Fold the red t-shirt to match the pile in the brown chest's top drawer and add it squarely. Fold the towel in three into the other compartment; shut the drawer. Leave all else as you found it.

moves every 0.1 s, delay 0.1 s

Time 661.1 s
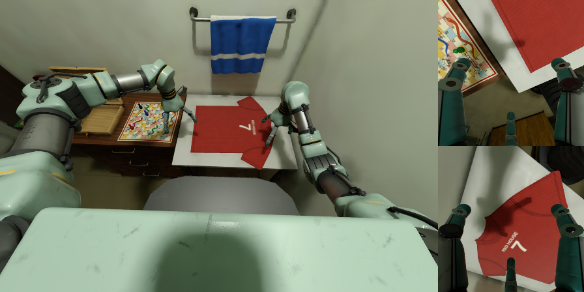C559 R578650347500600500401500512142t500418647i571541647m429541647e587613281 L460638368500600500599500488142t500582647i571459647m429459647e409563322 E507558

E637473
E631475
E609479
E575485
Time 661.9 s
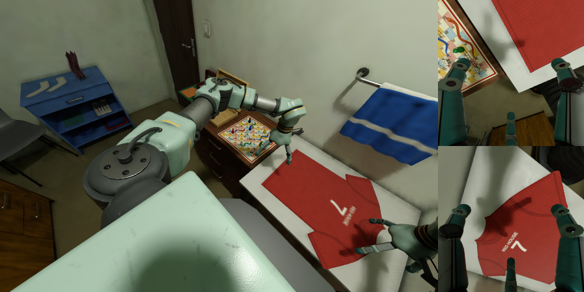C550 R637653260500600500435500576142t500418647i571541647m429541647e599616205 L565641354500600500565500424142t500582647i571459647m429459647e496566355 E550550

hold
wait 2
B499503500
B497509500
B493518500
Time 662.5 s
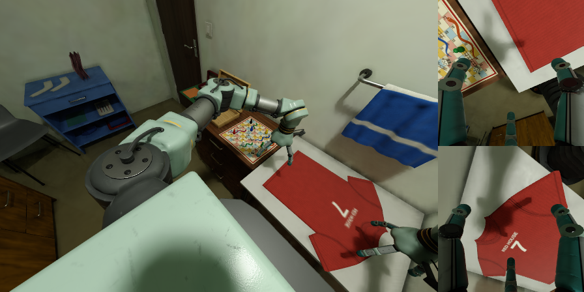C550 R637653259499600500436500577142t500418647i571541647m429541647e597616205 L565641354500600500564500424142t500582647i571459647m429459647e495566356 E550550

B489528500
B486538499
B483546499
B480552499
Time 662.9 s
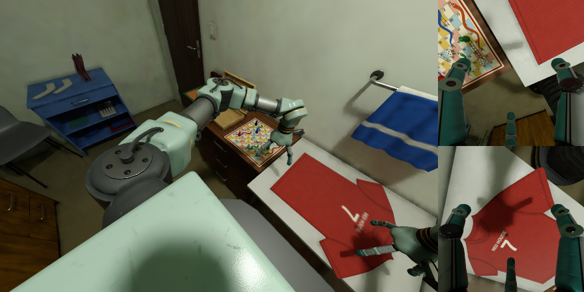C550 R636653260500600500436500576142t500418647i571541647m429541647e598616205 L564641354500600500564500424142t500582647i571459647m429459647e494566356 E550550

B478558500
B477562500
B476565499
L499499500 B475566499
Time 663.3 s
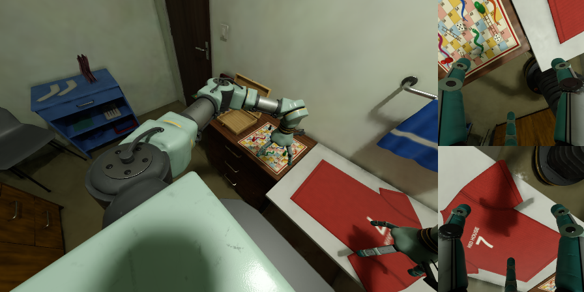C550 R637653259500600500436500576142t500418647i571541647m429541647e598616204 L565641354500600500564500424142t500582647i571459647m429459647e496566356 E550550

B475567499
B475566500
B476563499
B478558499
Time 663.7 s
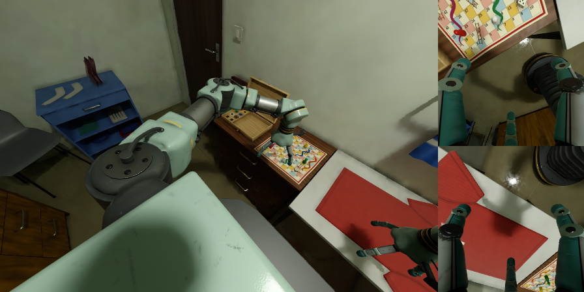C550 R638653259500600500436500577142t500418647i571541647m429541647e599616204 L566641354500600500564500424142t500582647i571459647m429459647e497566355 E550550

B481553499
B483546500
B485538500
B489529500
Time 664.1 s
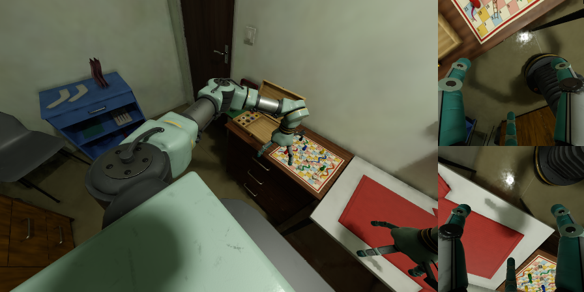C550 R638653259500600500436500577142t500418647i571541647m429541647e600616204 L566641353500600500564500424142t500582647i571459647m429459647e498566354 E550550

B493520500
B496511500
hold
hold
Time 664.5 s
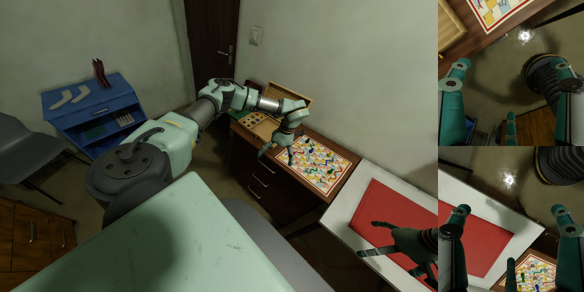C550 R638653259500600500436500577142t500418647i571541647m429541647e600616204 L566641353500600500564500423142t500582647i571459647m429459647e498566355 E550550

hold
hold
hold
hold
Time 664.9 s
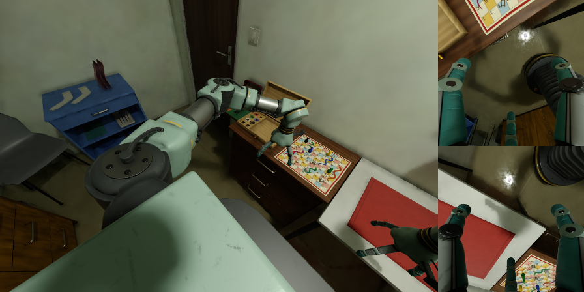C550 R637653259500600500436500576142t500418647i571541647m429541647e598616205 L565641354500600500564500423142t500582647i571459647m429459647e496566356 E550550

hold
hold
hold
E497501
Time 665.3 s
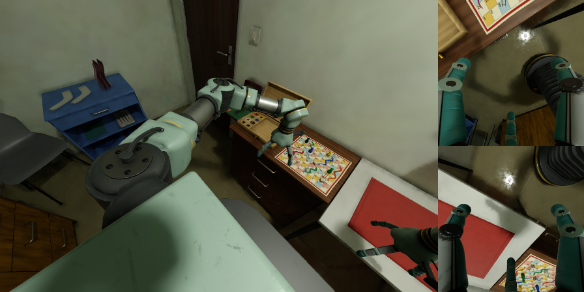C550 R637653259500600500436500577142t500418647i571541647m429541647e599616204 L565641354500600500564500424142t500582647i571459647m429459647e496566355 E550550

E479503
E449507
E415511
E390514
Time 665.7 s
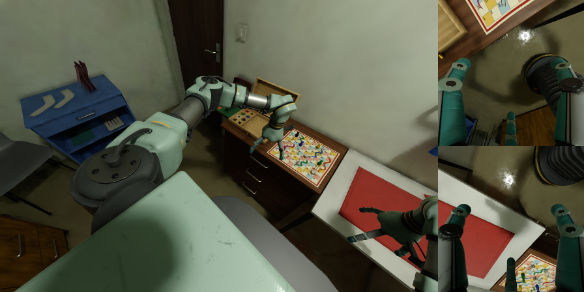C551 R630652281500600500424500565142t500418647i571541647m429541647e601616221 L544641363500600500576500435142t500582647i571459647m429459647e476566354 E541551

E381515
E391513
E418510
hold
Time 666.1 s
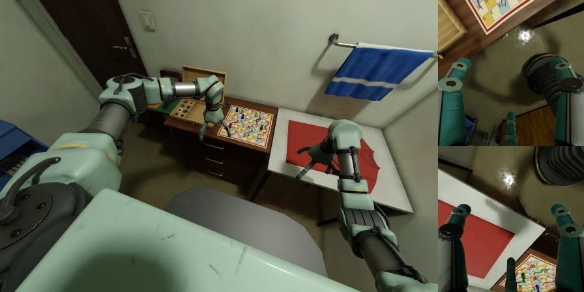C555 R592651335500600500403500525142t500418647i571541647m429541647e593614268 L478639370500600500597500475142t500582647i571459647m429459647e421564331 E514554

hold
hold
hold
hold
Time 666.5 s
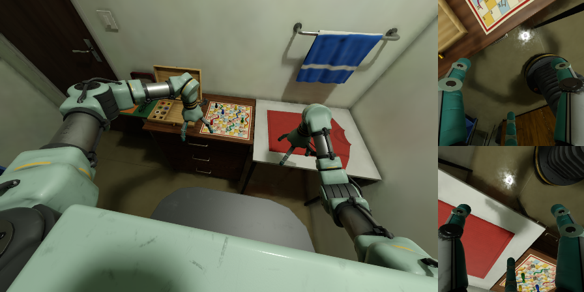C555 R584651342500600500401500517142t500418647i571541647m429541647e589614275 L468639368500600500599500483142t500582647i571459647m429459647e414564325 E510555

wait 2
L500499498
L501501496499500499500
L504505492498500496500
L507510486496499492500
L511516479494498488500e490517492
L515520472492497484500e488522490
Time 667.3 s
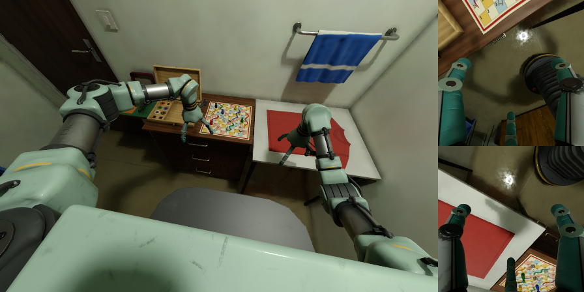C555 R584651342500600500401500517142t500418647i571541647m429541647e589614275 L469641366505600497598495483142t500582647i571459647m429459647e412567324 E510555

L518522465491495480500e482524486
L522522459489493476500e479529482
L524520455488490472500e474532477
L525516453486486469500e472535473
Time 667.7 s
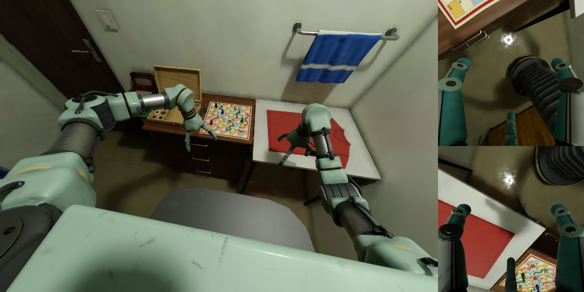C555 R584651342500600500401500517142t500418647i571541647m429541647e589614275 L476648356525596488596473490142t500582647i571459647m429459647e406575319 E510555

L525510454485482467500e469536468
L525502457484477466500e468535464
L529491465483472464500e471535462
L537477475480467462500e477536462
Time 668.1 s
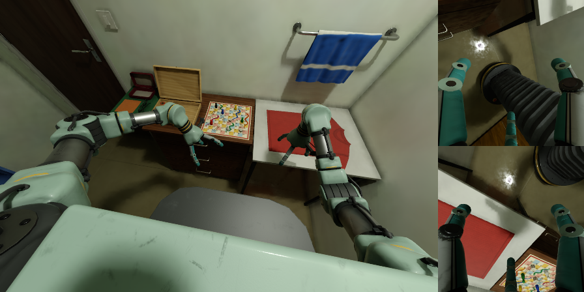C555 R584651342500600500401500517142t500418647i571541647m429541647e589614275 L485651342558579483581443513142t500582647i571459647m429459647e396585309 E510555

L548462490475462459500e489540466
L557447505469457456500
L557435521463454454500
L548430534456452451500
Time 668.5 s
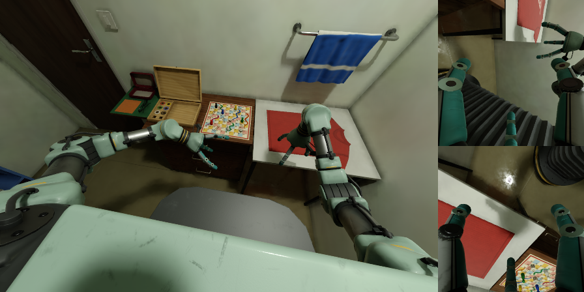C555 R584651342500600500401500517142t500418647i571541647m429541647e590614276 L501639340590544497538426556142t500582647i571459647m429459647e394597299 E510555

L530432544450452449500
L507442550446453448500
L485456554442454447500
L465474554441456447500
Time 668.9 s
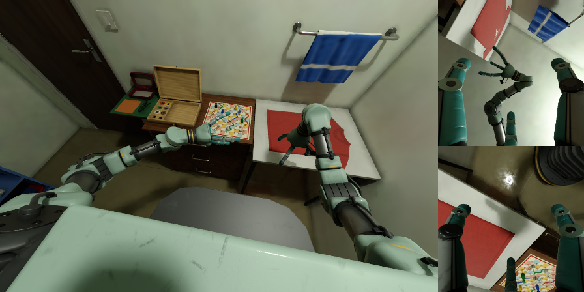C555 R584651342500600500401500517142t500418647i571541647m429541647e589614276 L510618354594502534469464588142t500582647i571459647m429459647e400613289 E510555

L450493550441458446500
L438512543442460447500
L431529532445462448500
L428542521448464451500e529534448
